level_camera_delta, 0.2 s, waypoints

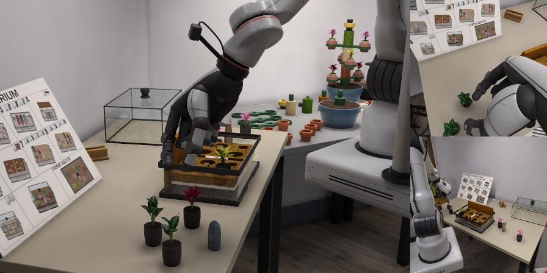R -46 351 962, -21 84 -50, -52 34 78, 17, tips 22 36 177, 30 97 178, 8 52 100, -13 48 93, -28 49 85. Base. Camera 526, 0 30 95, 100 0 0

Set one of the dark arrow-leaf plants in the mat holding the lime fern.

R507503484505517501499t500500500m500499500r500500499l502500501 B500500500
